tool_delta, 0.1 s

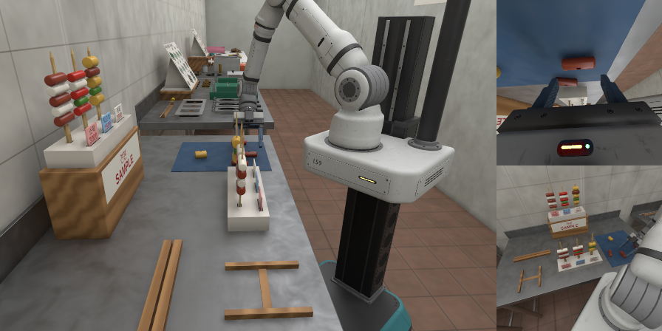R 9 399 1130, 4 76 -64, 100 1 8, 73. Base. Camera 451, 1 39 92, 100 -1 0

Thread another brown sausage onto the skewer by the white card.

R504501504501500501500 B500500500
